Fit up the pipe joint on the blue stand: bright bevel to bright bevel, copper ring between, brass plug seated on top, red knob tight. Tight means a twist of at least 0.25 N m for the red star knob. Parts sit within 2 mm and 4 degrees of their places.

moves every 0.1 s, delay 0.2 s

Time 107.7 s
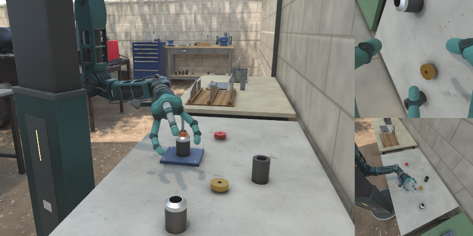C517 R500574433528564428512572568097t500443652i549529652m450529653e428548518

R487509450488511489500
R487505456489508490500
R489502465490505492500
R493501480494503495500
hold
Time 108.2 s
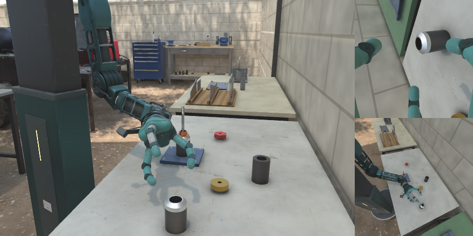C517 R493579407523542412536580548097t500443652i549529652m450529653e440547508

hold
hold
R500502500
R500509500e500509500
R500517499e500518500
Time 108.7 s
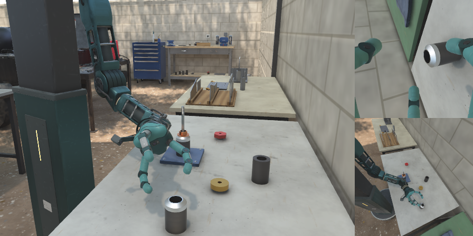C517 R492579402522536409541581542097t500443652i549529652m450529653e443546504

R500522500e499524501
R500518500e499521501
R500512501e499514501
R500505500
hold
